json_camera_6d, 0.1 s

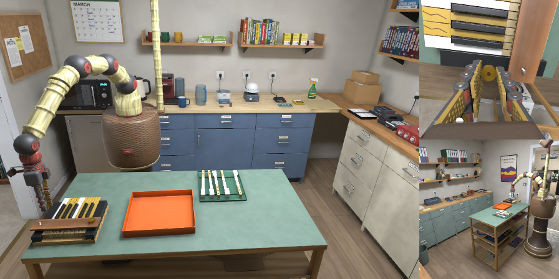R -685 270 1131, -2 91 42, 25 41 -88, 22. Base. Camera 853, 2 -91 -42
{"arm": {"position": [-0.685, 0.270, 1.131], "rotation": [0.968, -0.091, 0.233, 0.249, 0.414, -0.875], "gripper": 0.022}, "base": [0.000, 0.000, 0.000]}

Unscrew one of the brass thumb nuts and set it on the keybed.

{"arm": {"position": [-0.687, 0.284, 1.149], "rotation": [0.994, -0.029, 0.101, 0.103, 0.431, -0.896], "gripper": 0.016}, "base": [0.000, 0.000, 0.000]}
